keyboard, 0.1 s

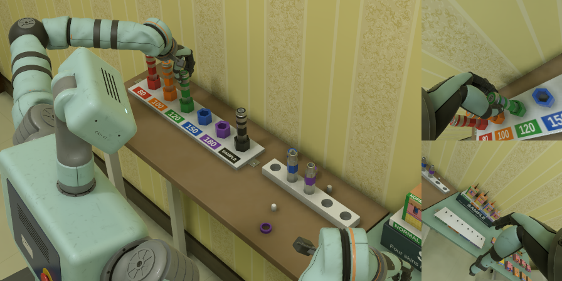R 207 907 633, 0 100 0, 82 0 57, 81, tips 13 -10 103, 18 89 104, 3 90 105. L -126 1113 1472, -1 100 0, -50 -1 -86, 20, tips 13 -22 104, 20 -56 106, 5 -55 105. Base. Camera 1237, -3 67 74, 100 5 0

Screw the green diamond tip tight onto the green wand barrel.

L> e11 x15
